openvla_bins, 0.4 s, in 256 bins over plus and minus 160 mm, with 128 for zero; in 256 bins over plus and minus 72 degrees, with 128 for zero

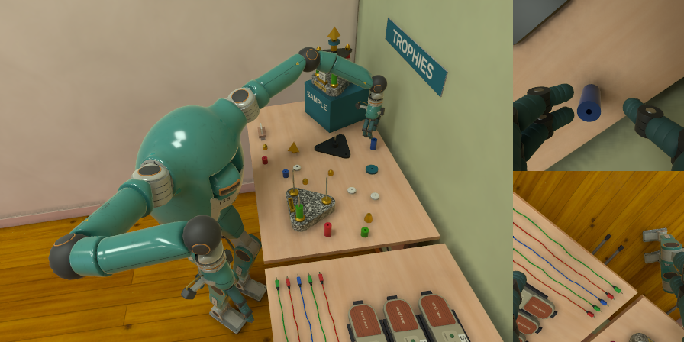R -72 291 816, 12 74 67, -75 -37 55, 126, tips 0 -75 146, 12 74 147, -12 74 147. L 510 -174 1574, 11 74 67, 61 -58 54, 43, tips 0 31 145, 12 -30 146, -12 -30 146. Base. Camera 1056, -11 -74 -66

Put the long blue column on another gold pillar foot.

128 128 128 128 128 128 255 128 128 128 128 128 128 128 128 128 135 138 117 121 121 111 88 128 128 128 128 128 128 128 128 128 128 128 128
